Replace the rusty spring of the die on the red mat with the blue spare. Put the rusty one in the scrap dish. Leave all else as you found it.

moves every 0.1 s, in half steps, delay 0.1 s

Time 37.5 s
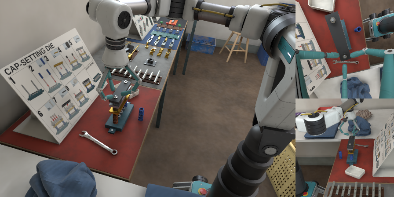C536 R481614399500600500549500413036t500475667i521512668m479512668e532545472

hold
R500506498500498500500t500505500i496497500m505497500
R502512498500494500500
R502520498500492500500t500505500i496497500
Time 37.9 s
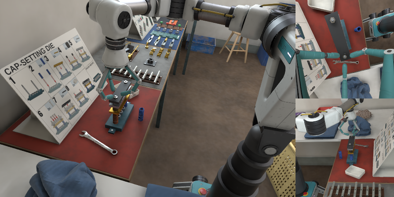C536 R481615399500600500550500413028t500479667i518510668m483510668e532546472

R502518498500492500500t500501500i499500500
R502514498t500505498i494497497m506497497
R500506498t500502500i498499500m502499500
Rt500504498i495497498m505497498
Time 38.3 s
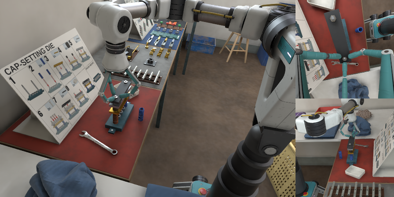C536 R481618399500600500553500415018t500484666i514508666m487507666e532547472

Rt500509495i490494495m510494495
Rt500500501i501500501m498501501
hold
Rt500500504i502502503m498502503
